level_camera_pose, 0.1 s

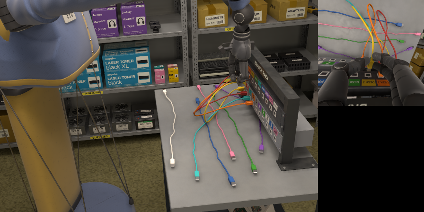R 263 636 1308, 0 99 12, -15 -12 98, 5, tips 0 -14 175, 15 12 176, -15 16 179. Base. Camera 802, -3 49 87, 100 7 0
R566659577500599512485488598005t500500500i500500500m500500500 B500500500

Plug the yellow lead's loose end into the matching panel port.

R566659577500599516483484597000t500509496i500495498m500490496
